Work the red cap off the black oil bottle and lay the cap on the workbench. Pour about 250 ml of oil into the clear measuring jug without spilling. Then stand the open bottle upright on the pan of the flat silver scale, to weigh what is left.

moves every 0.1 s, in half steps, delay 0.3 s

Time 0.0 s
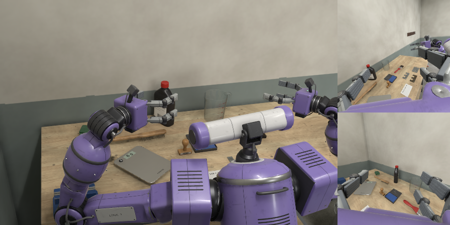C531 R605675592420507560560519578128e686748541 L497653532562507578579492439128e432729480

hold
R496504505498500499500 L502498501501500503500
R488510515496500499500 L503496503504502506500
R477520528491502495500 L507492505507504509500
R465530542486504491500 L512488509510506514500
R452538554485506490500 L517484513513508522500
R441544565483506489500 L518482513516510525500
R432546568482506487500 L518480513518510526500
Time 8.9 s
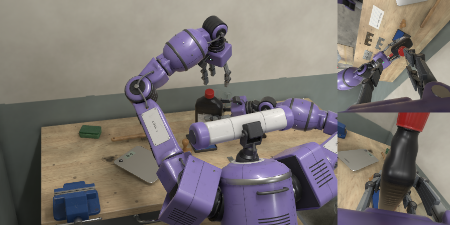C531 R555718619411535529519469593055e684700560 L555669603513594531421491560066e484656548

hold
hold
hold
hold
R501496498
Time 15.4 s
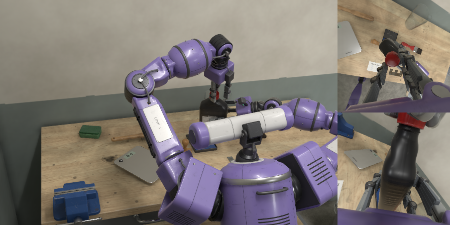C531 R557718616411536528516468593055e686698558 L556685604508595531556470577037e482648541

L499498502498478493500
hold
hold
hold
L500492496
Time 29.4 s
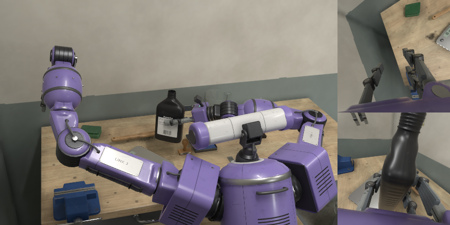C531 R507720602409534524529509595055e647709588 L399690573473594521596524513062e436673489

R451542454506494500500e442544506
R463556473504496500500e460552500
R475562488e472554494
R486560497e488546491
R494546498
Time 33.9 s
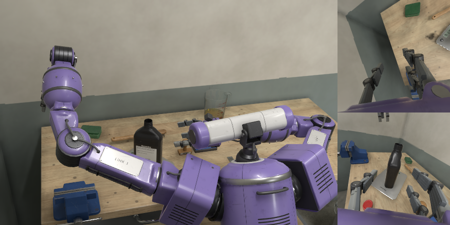C531 R520723580409535523524500597092e658710582 L399689573473594521596524513062e436672488

hold
hold
hold
hold
hold
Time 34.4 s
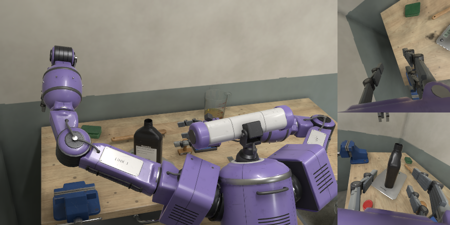C531 R520723580409535523524500597092e658710582 L399689573473594521596524513062e436672488

done
